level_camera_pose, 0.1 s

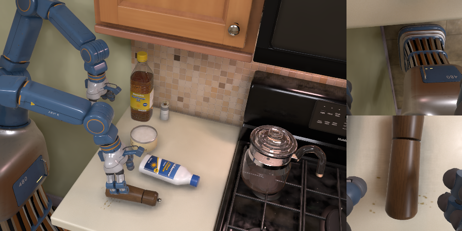R -99 834 773, 30 95 -6, -20 0 -98, 76, tips 0 -50 116, 15 48 118, -15 48 118. L -221 805 1081, 0 100 0, -32 0 -95, 115, tips 0 72 116, 15 -71 117, -15 -71 117. Camera 931, 3 61 79, 100 -6 0
R475709443530595494480500402076t500500500i500500500m500500500 L445701520500600500468500405115t500500500i500500500m500500500

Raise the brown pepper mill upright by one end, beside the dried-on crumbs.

R485709441533594494480500402076m500501500
